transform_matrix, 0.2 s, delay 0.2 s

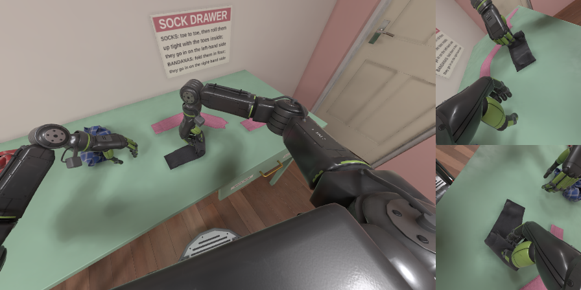R 500 -67 239, 0 -45 -90, 0 90 -45, 4, tips 18 42 122, 22 62 126, 4 59 125, -13 55 122, -28 56 110. L 507 225 232, 1 0 -100, -39 92 0, 38, tips 15 -20 124, 21 -73 125, 4 -73 126, -12 -73 122, -28 -76 109. Base. Head -18 52. Camera 95 -22 723, 58 -19 -79, -31 -95 0
right matrix: -1.000 -0.002 -0.003 0.500 0.000 0.895 -0.445 -0.067 0.004 -0.445 -0.895 0.239; gripper: 0.004; thumb: 0.018 0.042 0.122; index: 0.022 0.062 0.126; middle: 0.004 0.059 0.125; ring: -0.013 0.055 0.122; little: -0.028 0.056 0.110
left matrix: -0.921 -0.390 0.010 0.507 -0.390 0.921 -0.001 0.225 -0.009 -0.005 -1.000 0.232; gripper: 0.038; thumb: 0.015 -0.020 0.124; index: 0.021 -0.073 0.125; middle: 0.004 -0.073 0.126; ring: -0.012 -0.073 0.122; little: -0.028 -0.076 0.109
base: 0.000 0.000 0.000
head: -0.313 0.908

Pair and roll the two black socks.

right matrix: -0.992 -0.102 0.079 0.497 -0.129 0.758 -0.640 -0.046 0.006 -0.644 -0.765 0.238; gripper: 0.000; thumb: 0.019 0.068 0.109; index: 0.020 0.041 0.118; middle: 0.004 0.050 0.121; ring: -0.013 0.054 0.121
left matrix: -0.921 -0.390 0.009 0.507 -0.390 0.921 0.000 0.225 -0.008 -0.004 -1.000 0.232; thumb: 0.015 -0.021 0.124; middle: 0.004 -0.074 0.125
